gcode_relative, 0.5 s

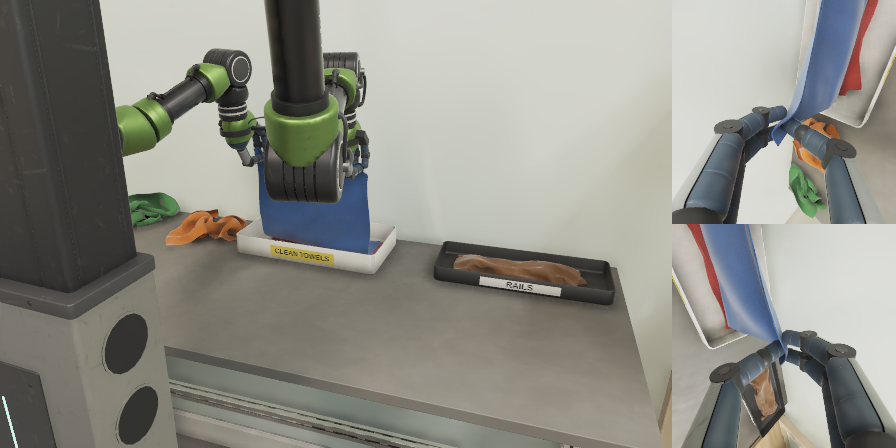R 604 -117 239, 72 0 -70, 70 0 72, 0, tips 0 -7 143, 12 6 145, -12 5 145. L 605 124 238, 72 0 -70, -70 0 -72, 0, tips 0 5 143, 12 -6 145, -12 -6 145. Base. Camera -494 -514 566, 86 35 -37, 38 -93 0

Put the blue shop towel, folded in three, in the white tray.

T1 G91 G1 X7.0 Y0.3 Z-15.3 A0.3 B0.5 C0.0 S0.0
T2 G91 G1 X6.1 Y-0.1 Z-14.9 A0.3 B0.5 C0.0 S0.4
